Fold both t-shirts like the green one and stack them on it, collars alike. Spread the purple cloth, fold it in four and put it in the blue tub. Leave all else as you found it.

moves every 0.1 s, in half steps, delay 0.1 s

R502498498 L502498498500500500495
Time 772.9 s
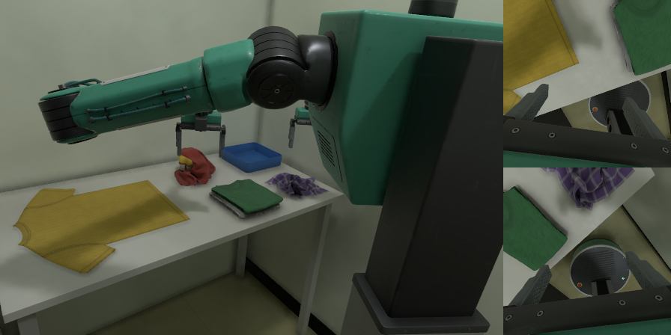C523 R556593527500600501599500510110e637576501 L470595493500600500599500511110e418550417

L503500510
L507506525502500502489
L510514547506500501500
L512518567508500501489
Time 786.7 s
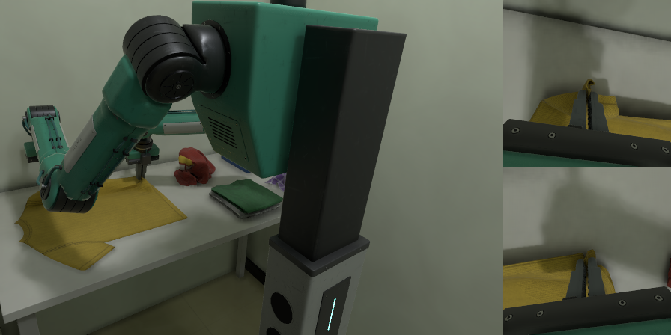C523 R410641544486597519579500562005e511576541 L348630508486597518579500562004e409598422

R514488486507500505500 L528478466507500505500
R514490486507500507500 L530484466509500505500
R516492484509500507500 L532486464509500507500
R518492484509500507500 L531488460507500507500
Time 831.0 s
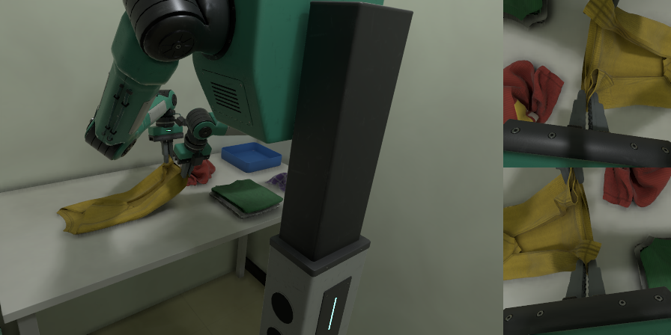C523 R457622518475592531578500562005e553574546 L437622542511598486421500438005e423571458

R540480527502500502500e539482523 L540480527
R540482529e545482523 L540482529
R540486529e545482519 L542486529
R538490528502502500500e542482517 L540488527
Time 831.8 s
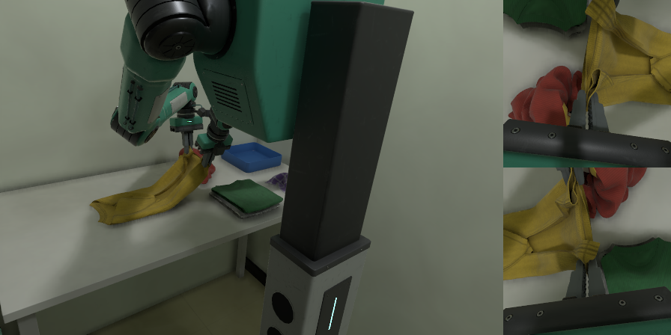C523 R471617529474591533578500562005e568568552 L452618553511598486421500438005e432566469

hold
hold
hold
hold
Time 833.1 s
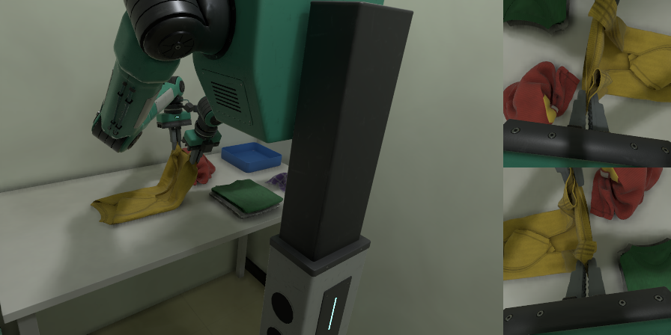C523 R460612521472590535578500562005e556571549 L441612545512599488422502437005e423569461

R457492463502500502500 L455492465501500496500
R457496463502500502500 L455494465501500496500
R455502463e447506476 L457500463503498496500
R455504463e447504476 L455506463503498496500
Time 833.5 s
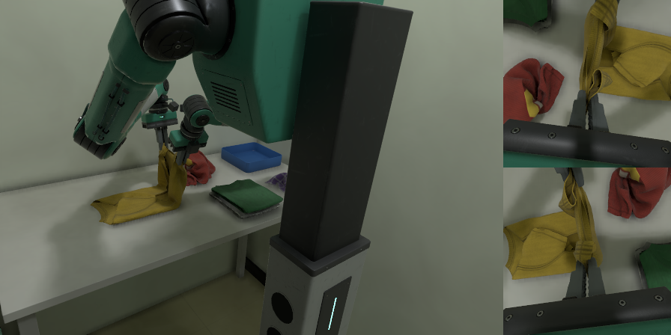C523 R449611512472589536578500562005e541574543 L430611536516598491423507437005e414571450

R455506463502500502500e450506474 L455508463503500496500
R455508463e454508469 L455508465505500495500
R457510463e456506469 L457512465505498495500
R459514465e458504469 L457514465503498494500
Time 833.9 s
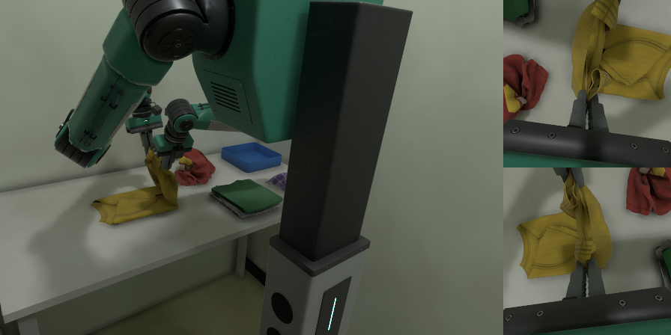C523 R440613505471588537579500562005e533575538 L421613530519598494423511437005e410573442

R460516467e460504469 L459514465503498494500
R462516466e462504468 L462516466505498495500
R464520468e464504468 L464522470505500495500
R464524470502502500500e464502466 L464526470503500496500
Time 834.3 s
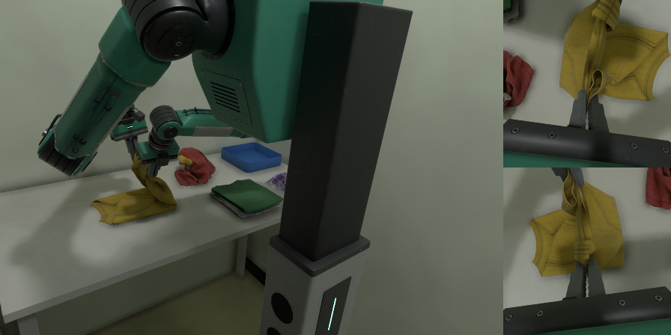C523 R430617497471588537579500562005e523576529 L411618521524597497424517437005e405574431

R466532472 L466532472503498496500
R468536472 L466536472503498496500
R470538471502500498500 L468540472503498496500
R471540473502502498500 L471540475505498495500e503510477
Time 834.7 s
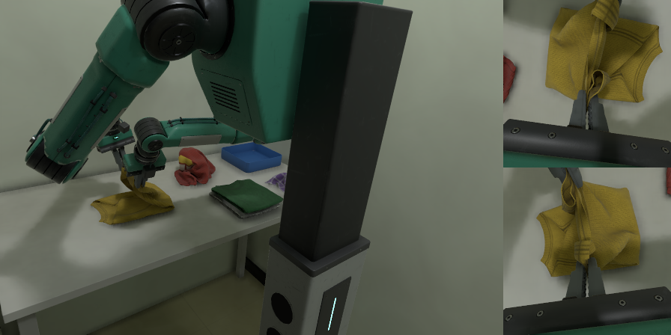C523 R422625491473588539579498561005e516577521 L403626515528596500426521436005e403575424

R473542475 L473540477505500495500
R477542479502500500500 L475542479503500496500
R480540482502500498500 L480542482503498496500
R484540484 L484540484503498496500
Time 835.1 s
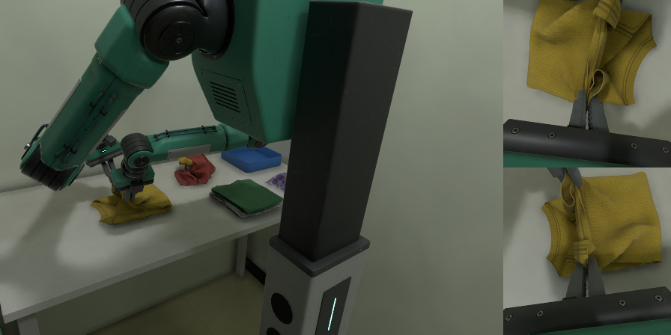C523 R417634487474588540580496560005e512578514 L398634511531595503427526437005e404577420

R488532485e481498478 L486532488504500498500
R493522491 L491522491
R498510496 L498510496502498500500
L502502498
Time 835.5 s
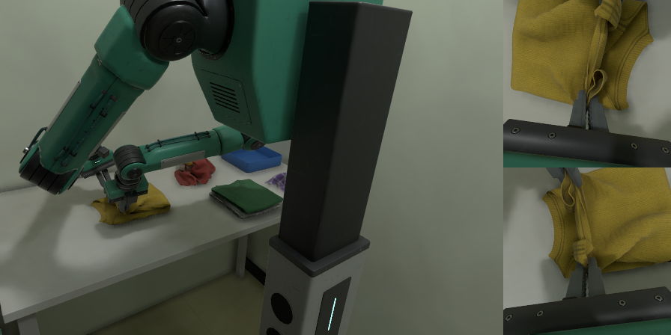C523 R414641485474588540580496560005e508578509 L395641509533594505428528437005e405578418

L504498500500500500500
L502498500
hold
hold
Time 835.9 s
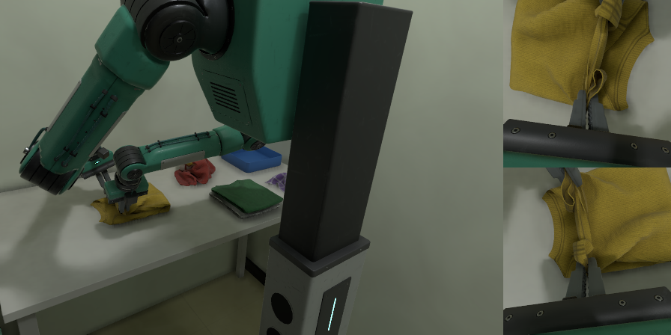C523 R414641485474588540580496560005e508578509 L395641509533594505428528437005e405578418

hold
R502498500
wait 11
R504498501 L506498501 B500501500
R509498505 L509498505 B500504500
R513498508 L513498508 B500507500
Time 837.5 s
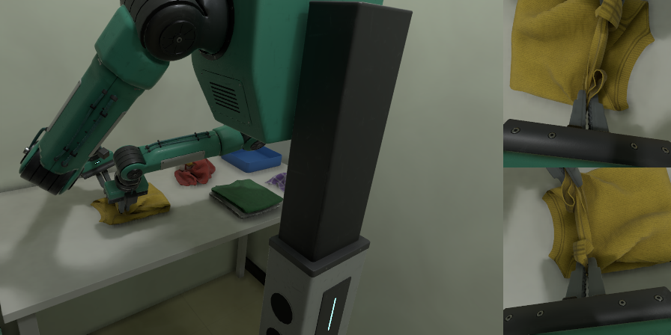C523 R414641485474588540580496560005e508578509 L395641509533594505428528437005e405578418

R517498510 L515498510 B500510500
R520498512 L520498514 B500512500
R522498515 L524496515 B500513500
R524498517 L524496517 B500514500
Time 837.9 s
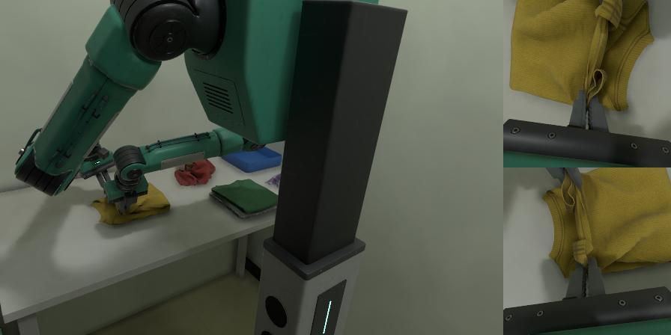C523 R414641485474588540580496560005e508579509 L395641509533594505428529437005e403579417

R526498517 L524496517 B500514500
R524500517502502500500 L524498517 B500514500
R522498515 L522498515 B500512500
R520498512 L518498512 B500511500
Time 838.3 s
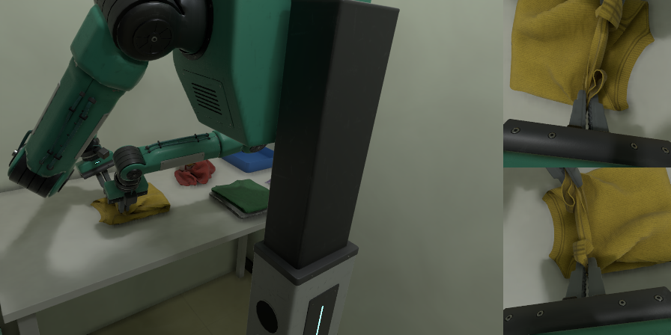C523 R414641485475588541580495560005e508580509 L395641509533594505428528437005e400579416

R515498508e508496515 L515496508 B500508500
R511498507 L511496507 B500505500
L506498503
hold
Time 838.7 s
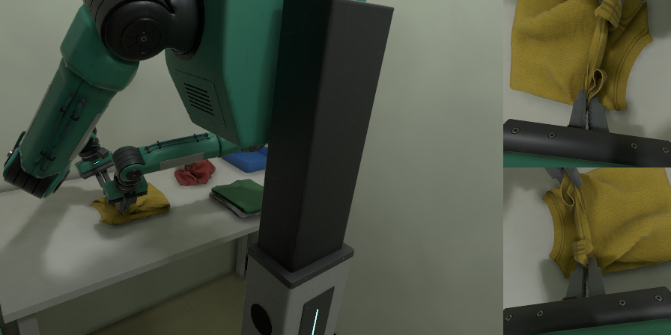C523 R414641485475588541580495560005e507580510 L395641509533594505428529437005e398579416

hold
hold
hold
R502504500 L502504500
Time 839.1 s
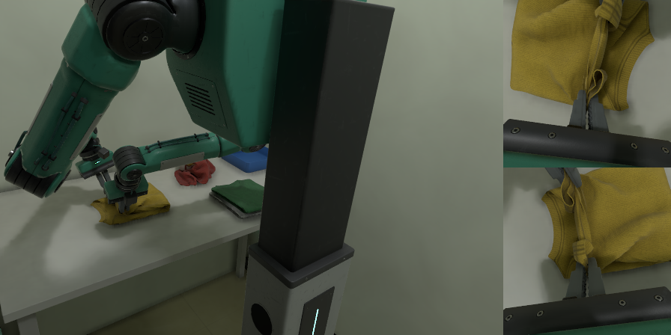C523 R414641485475588541580495560005e507580510 L395641509533594505428528437005e398580416

R502508500502500500500 L504508500498500502500
R502510498 L504508498497502504500
R500508496504502500512 L500508496497502504512
R495506491504502500500 L493506491497500504500
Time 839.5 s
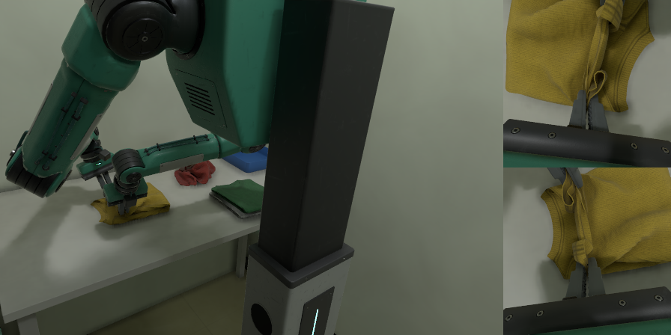C523 R414643485475587542580495559005e507580509 L395643509531595503427526437009e398580416

R488502487504502500527 L488502487497500504517
R486500486 L484498484
R486500486502500500512 L484498484497502504512
R484498484502500500500 L486500484
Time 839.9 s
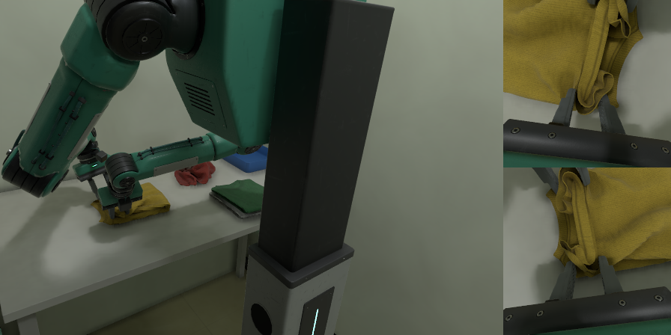C523 R410643482476586544581492558046e503580504 L391644505528596501426522437046e397579415

R486498486502502498509 L486500484497500504509
R488500487 L486500484497500504500
R489500489500500500505 L488498485497502504505
R491498491 L491498489
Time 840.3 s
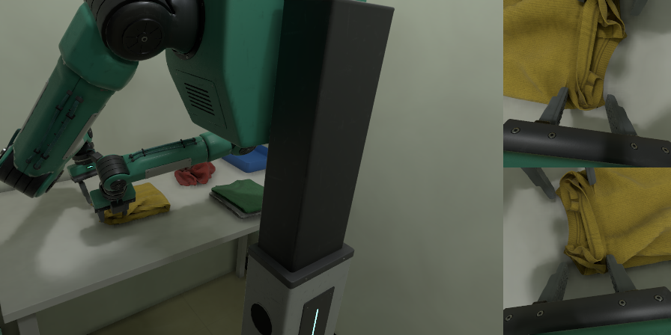C523 R407644479478586545581491558061e500580500 L388644502526597498425519436060e396578414

R495498493 L495498493498500502500
L498498496
hold
L502498500
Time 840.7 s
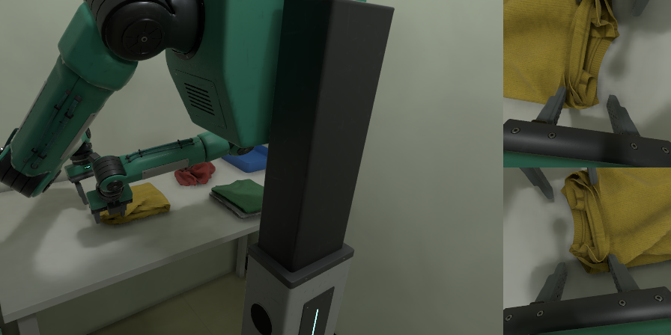C523 R406644478477586545581491558060e498579498 L387644501524597497425517436060e395578413

R502498500
hold
hold
L504498500
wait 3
R502500500 L504500500
R502502502 L504502500
R500504504 L504504500
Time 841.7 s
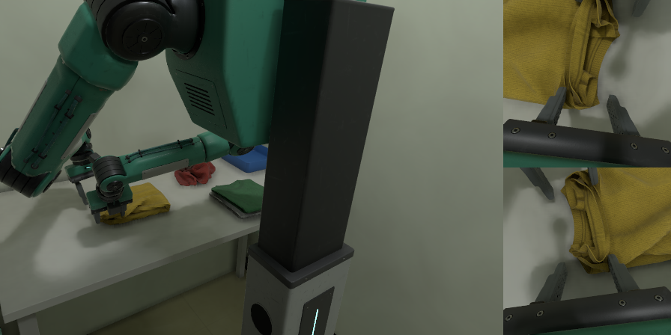C523 R406644478477586545581491558060e498579498 L387645501524597497425517436060e395578413

R500504504 L504504500
R500504502 L504506500
R500504502 L504506500
R500504502 L506504499
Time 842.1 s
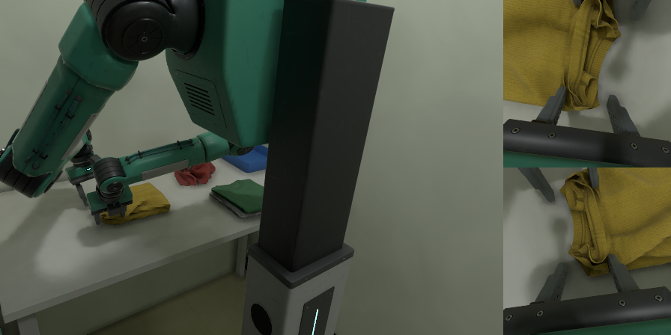C523 R405645479477586545581491558060e498579498 L387646501525597497425517436060e395578413

R500504504 L506504499
R502504504 L504506500
R502504502 L504506500
R500504502 L504504500
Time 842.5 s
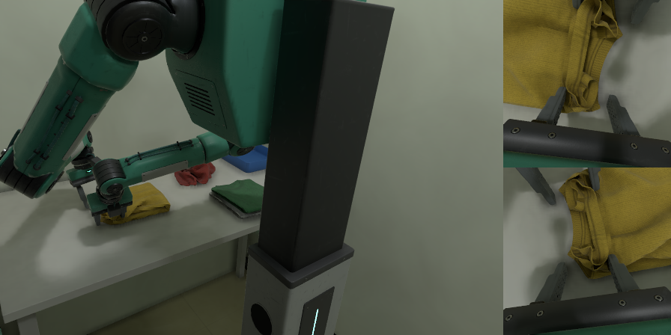C523 R405647480477586545581491558060e498579498 L388648501525597497425517436060e396579414

R500504502 L504504500
R500504504 L504504500
R500504504 L504506500
hold
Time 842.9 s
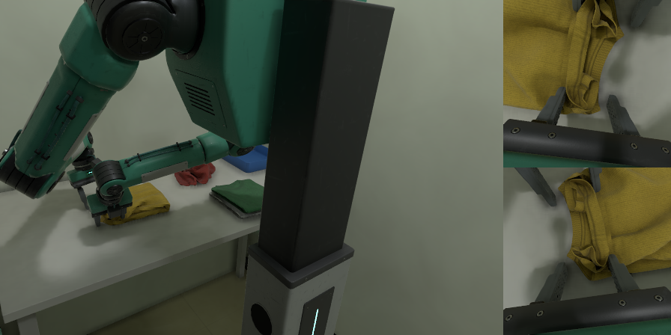C523 R405648480477586545581491558060e498579497 L388649501524597497425517436060e396579414

R500502502
R502502502500500500494 L506506499500500500494
R504502503 L506504501
R505502505500500500494 L508502503502500498494
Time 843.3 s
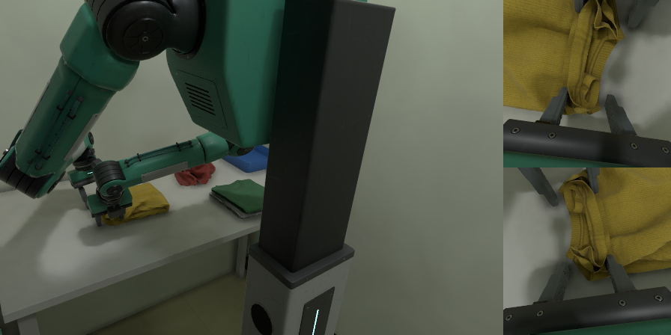C523 R405648480477586545581491558055e498579497 L388649501523597497425516436055e396579414

R507502505 L508502503
R507502505500500500493 L508502503500500498493
R507502505 L511502505
R507502505500500502494 L509500505500500500493
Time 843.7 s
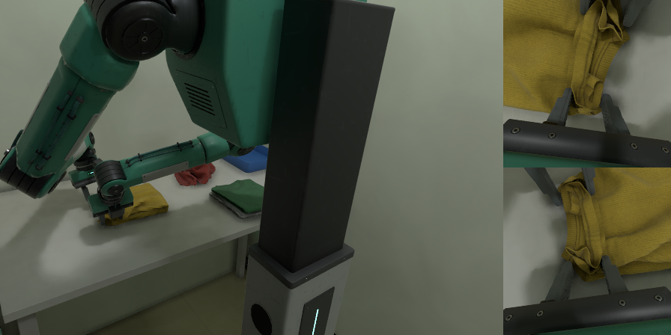C523 R405648481478586546581490558042e498580498 L389649502524597497425517436042e397579415

R509502505 L506500503
R507504505498500500494 L506502501502500500494
R507504505 L506502501
R507504505500502500494 L506502501500500500494
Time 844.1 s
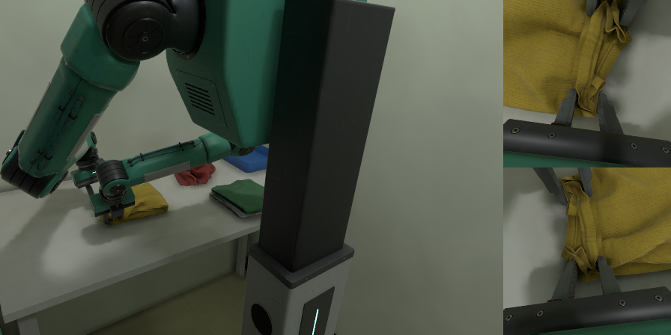C523 R406648482477586545581491558030e499580499 L390649503525597498425518436030e397579415

R509504505 L506502503
R507506505498500500494 L504504501498500502494
R509506505 L506504501
R509504505500500500493 L506504501500500500493
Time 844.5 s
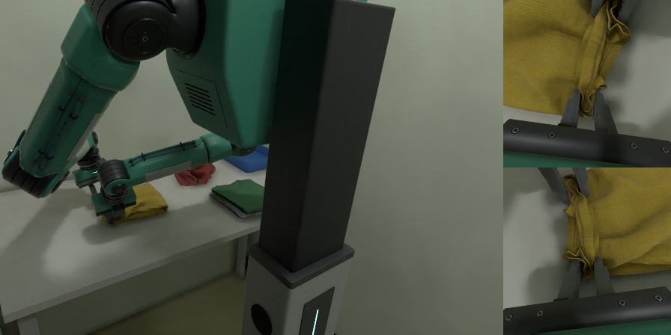C523 R407648482477586546581491558020e500580499 L391649503524597498425517436020e398579416

R509506505 L506502503
R509506507500500500493 L506504503500500500493
R511504509498500500493 L509502505498500502493
R511506509498500500495 L509502505
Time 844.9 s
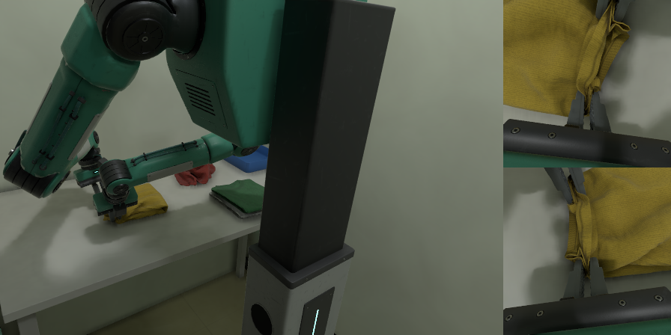C523 R408648483477586546581491558009e501580500 L392649504525597498425518436009e398579416

hold
L504504500500500500500
hold
hold
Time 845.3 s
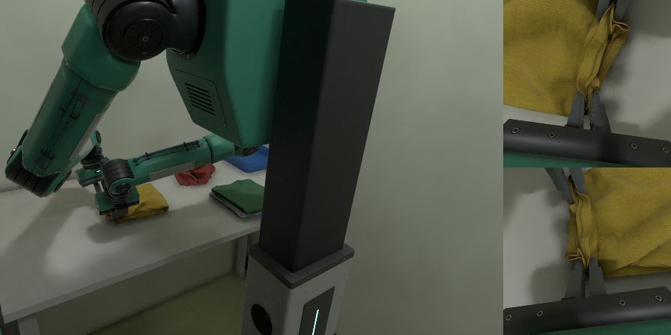C523 R408648484476586545581492558007e502581501 L393649505524597497425517437008e398579417

hold
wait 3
R506498503 L502496500
R506490503 L502488500
R504480503 L502478500
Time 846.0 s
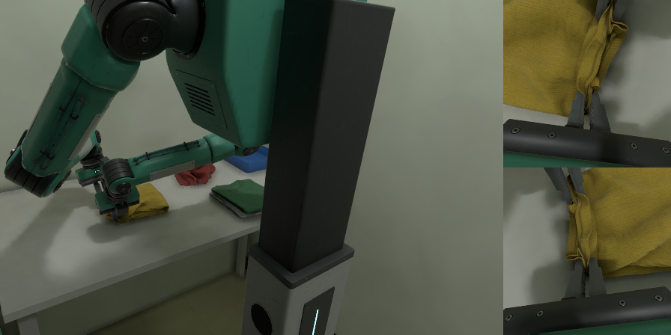C523 R409647484477586545581491558007e502581502 L393648505524597497425517436008e398579416

R504470501498500500500 L504468500498502502500
R506464501 L504462501
R508462503 L504460501498500502500
R509462505 L506462503
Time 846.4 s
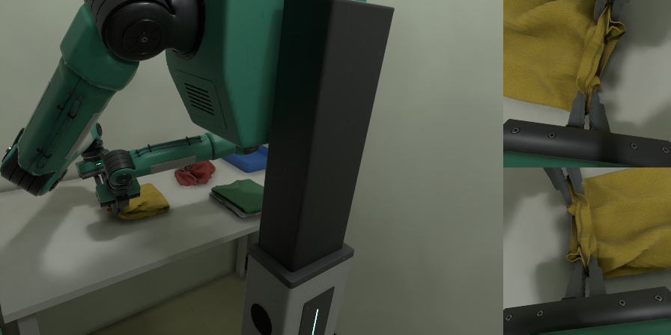C523 R409641485477586545581492558007e503580504 L393642505523597496424516437007e397578416

R511462507498498502500 L509462507498500502500
R513464508e509492527 L511462509
R517466510498500502500e509492527 L515462510498500502500
R517468510 L518466512498500502500
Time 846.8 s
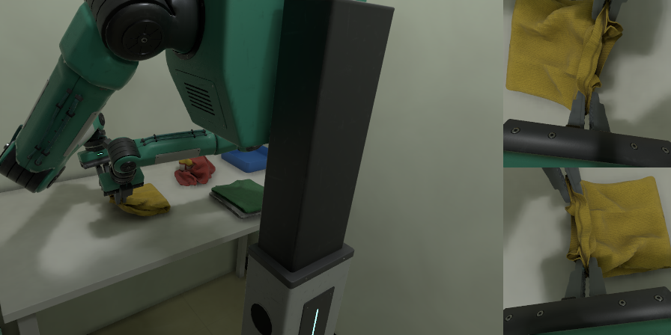C523 R412632486475587543581494559007e506579510 L395633507522597495424514437007e395577417

R517472510498498502500 L518472512498502502500
R515476508 L515476510
R513482506 L511482507500500502500
R509490505 L506490503
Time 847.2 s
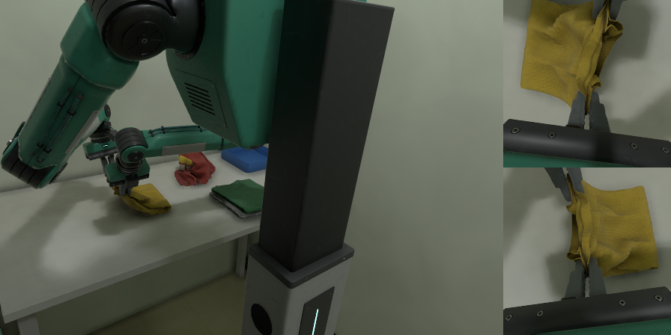C523 R415628488474587542580495560007e508579513 L398628509521598494423513437007e395576419

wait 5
L504498500
hold
hold
hold
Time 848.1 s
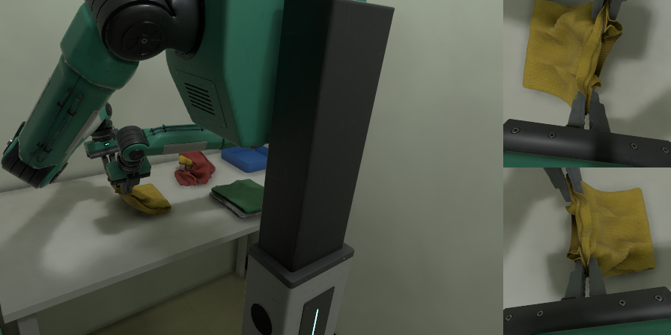C523 R415627489474587542580495559007e509579514 L398628509520598494423512437007e395576420

R508492503 L506490503
R515484508 L513482508498500502500
R522474513498500498500 L522474515497502504500
R526470517 L529470519497502504500
R529468521498500498500 L531468520497500504500
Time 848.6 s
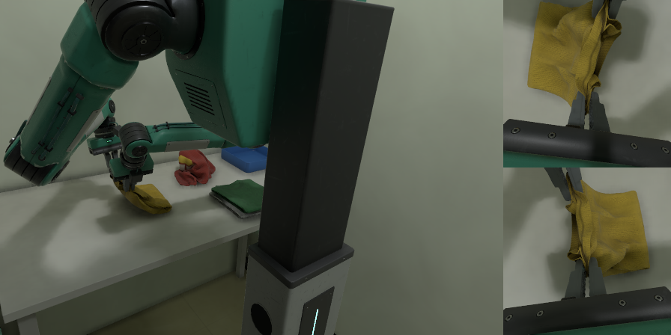C523 R418623491475587542580495559007e512578518 L401624512519598493423510437007e396575424

R531470522e522490534 L533468522497500504500
R533472524498500500500 L533470524497502504500
R535476526498498500500 L535474526497502504500
R537478526498498500500 L537476526497502504500
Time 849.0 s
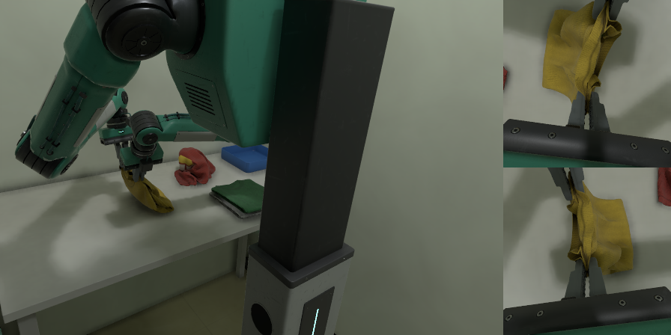C523 R425617496475588540580496560007e518577524 L408618517516598490422506438007e398573431

R537480526498498502500 L539480525497500504500
R537484526497498504500 L537484526497500504500
R535488524 L535486526497502504500
R529492521498498502500e531492524 L527490521
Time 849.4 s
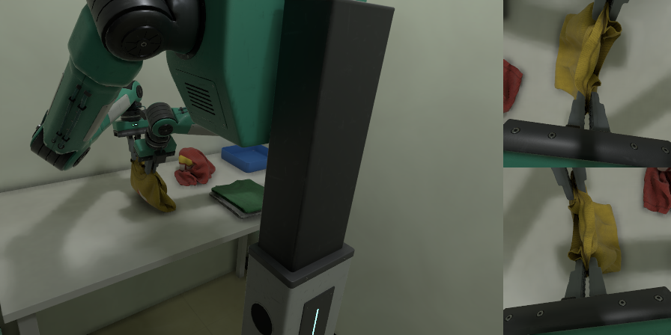C523 R431614501473588538579498561007e525576529 L415615522513598487422502438007e401572437

R520494514498498502500e525492521 L520492514498500502500
R511496507 L511496505500500502500
L504498500
hold
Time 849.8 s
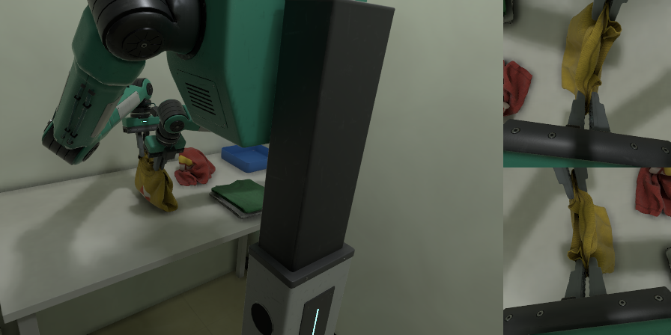C523 R436613505471588537578500562007e530575533 L419613526511598486421500438007e404571441

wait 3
R502498498
L500498498
hold
hold
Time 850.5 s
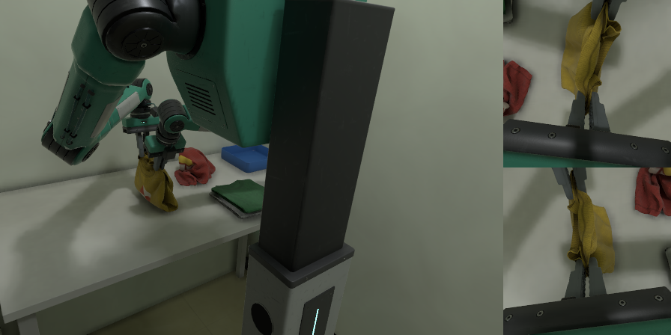C523 R436613505471588537579500562007e530575533 L419613526511598486421500438007e403571441

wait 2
R502496498 L502496498
R502486498e500486502 L502486498e507490505
R500470498e500470502 L502470500e507472505
R502456498e500458502 L502456500e503458506
R502446498e500456502 L502446498e499454506
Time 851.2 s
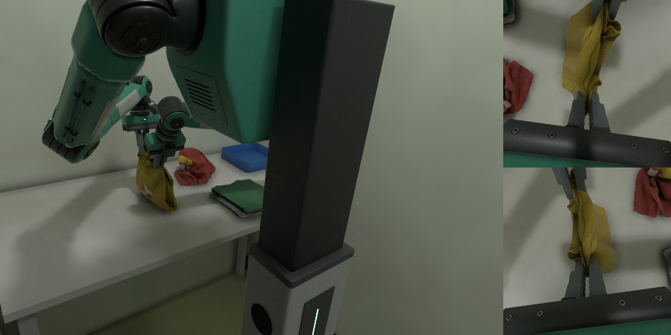C523 R436610505471588537579500562007e530572533 L419610526511598486421500438007e404569441

R502448500e500456502 L502448498e499454504
R500452498e500456502 L500452498e500454504
R500456498e500456502 L500456498e500454504
R502458498e500456502 L502458500e500456504
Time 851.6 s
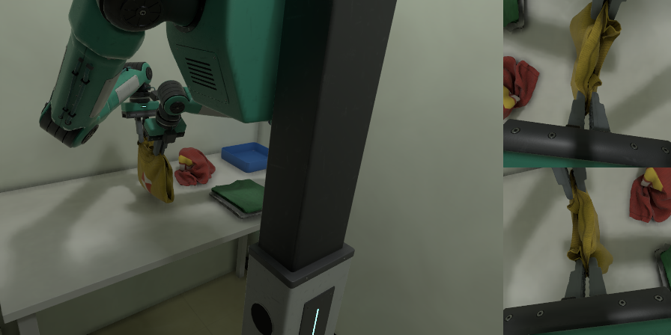C523 R436598505471588537579500562007e530561533 L419598525511598486421500438007e404557442

R502458498e502458502 L502458500e500456504
R502458498e502458502 L502458498e500456504
R502466498e502458500 L502466498e502458502
R502482498e504472500 L502480498e504472501
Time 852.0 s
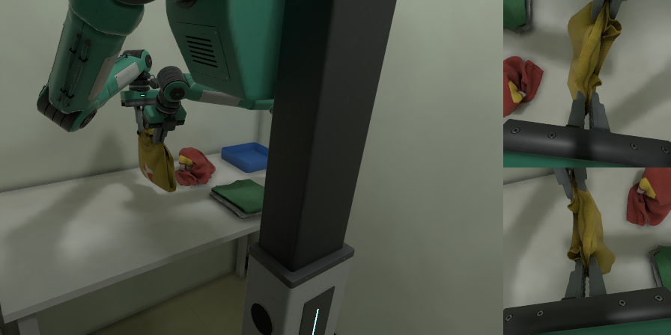C523 R436589504471588537579500562007e530551533 L419590526511598486421500438007e404548441

hold
hold
hold
hold
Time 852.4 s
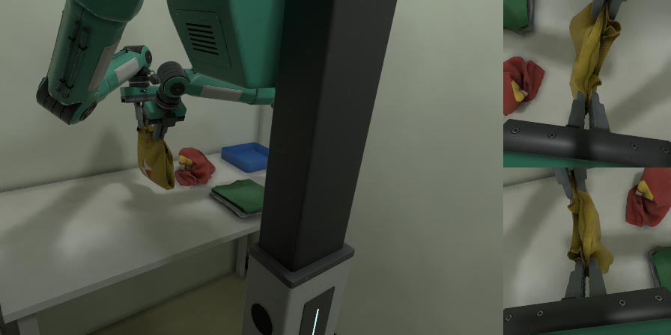C523 R436588504471588537579500562007e530550533 L419589525511598486421500438007e404547441

hold
hold
hold
hold
R502498502500494500500 L502498498500494500500
